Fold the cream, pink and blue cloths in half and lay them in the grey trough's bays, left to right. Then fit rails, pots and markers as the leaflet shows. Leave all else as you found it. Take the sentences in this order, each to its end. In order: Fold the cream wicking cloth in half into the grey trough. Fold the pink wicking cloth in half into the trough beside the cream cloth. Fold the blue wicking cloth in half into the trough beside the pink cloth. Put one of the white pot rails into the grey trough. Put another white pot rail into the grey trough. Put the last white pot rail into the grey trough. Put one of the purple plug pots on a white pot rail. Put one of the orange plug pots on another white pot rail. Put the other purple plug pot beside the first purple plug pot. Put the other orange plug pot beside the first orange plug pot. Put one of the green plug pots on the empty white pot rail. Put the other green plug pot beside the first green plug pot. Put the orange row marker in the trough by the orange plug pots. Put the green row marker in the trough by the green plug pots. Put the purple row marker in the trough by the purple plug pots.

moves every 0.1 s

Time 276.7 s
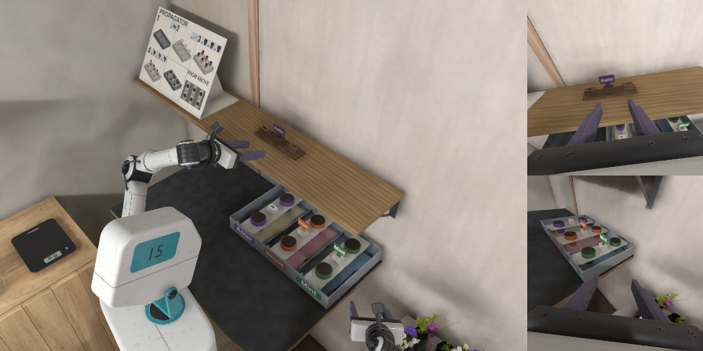C542 R573788427507557582600500492076e528761309 L493718525567543561568500426060e398734518

L521497536500500500500
L523499530
L522501523
L520502519
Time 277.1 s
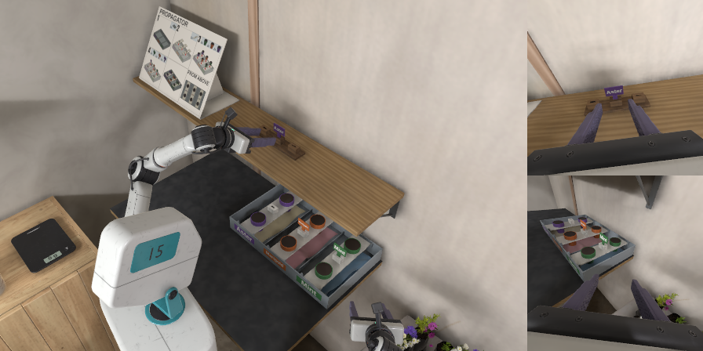C542 R573788427507557582600500492076e528761309 L503717541566543561568500426060e403736519

L517502514
L513501511
L509500508
L506500506
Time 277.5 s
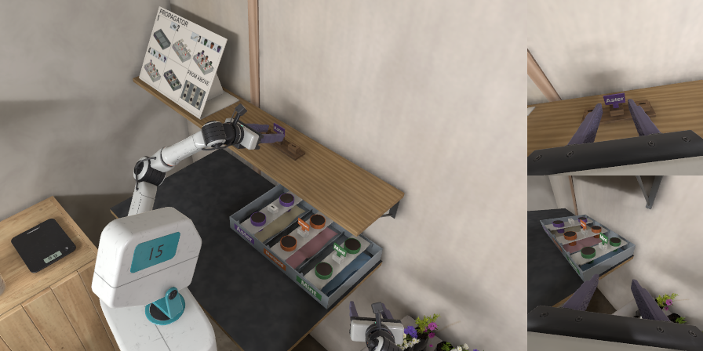C542 R573788427507557582600500492076e528761309 L509718546566543561568500426060e407736519

hold
L501500501
hold
hold
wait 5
